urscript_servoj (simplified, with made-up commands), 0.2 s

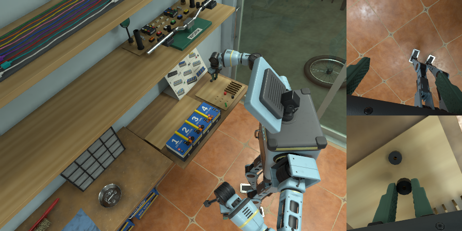R joints 70 83 -72 65 91 -81 -146, 349 -697 79, 0 1 -100, -78 -62 -1, 23. L joints 115 81 -95 126 100 -99 -126, 312 381 229, 0 0 -100, 15 -99 0, 104. Torso joints 520. Base. Camera 357 728 1474, 17 -59 -79, -98 -10 -14
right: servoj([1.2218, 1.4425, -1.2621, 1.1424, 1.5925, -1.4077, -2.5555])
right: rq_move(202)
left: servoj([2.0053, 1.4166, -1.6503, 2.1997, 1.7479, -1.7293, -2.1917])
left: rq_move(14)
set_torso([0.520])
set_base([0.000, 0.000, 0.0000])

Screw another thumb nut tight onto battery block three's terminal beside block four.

right: servoj([1.2237, 1.4434, -1.2607, 1.1460, 1.5913, -1.4112, -2.5526])
right: rq_move(255)
set_base([0.000, 0.000, -0.0002])
